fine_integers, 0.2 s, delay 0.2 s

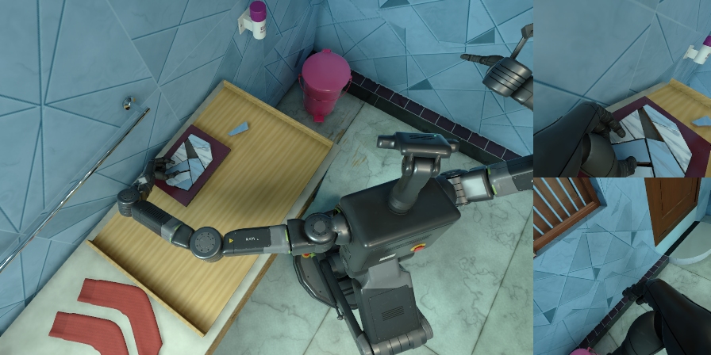R 384 -376 367, 80 -5 -59, -28 -92 -29, 96, tips 15 -12 123, 21 106 124, 4 106 125, -13 107 122, -28 104 102. L 489 625 58, 14 -75 -64, -98 -19 1, 20, tips 15 -22 124, 15 -69 125, 7 -45 63, -10 -43 56, -22 -42 51. Base. Camera -20 391 1103, 33 -8 -94, -30 -95 -3
38389,-37616,36710,-26247,5823,-13430,9600,1493,-1204,12306,2112,10565,12424,394,10633,12532,-1255,10668,12163,-2814,10436,10223,48887,62466,5819,18867,-15431,8658,1961,1528,-2237,12416,1505,-6925,12540,685,-4472,6335,-1017,-4288,5608,-2184,-4189,5090,0,0,0

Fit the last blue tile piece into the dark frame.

38376,-37626,36711,-26234,5827,-13428,9600,1492,-1200,12307,2113,10562,12425,393,10631,12533,-1256,10666,12164,-2814,10434,10224,50570,57656,7795,20465,-16695,6666,3156,1528,-1417,12417,1508,-7871,12537,586,-4350,7312,-1006,-4095,6387,-2070,-3847,5693,-14,11,1
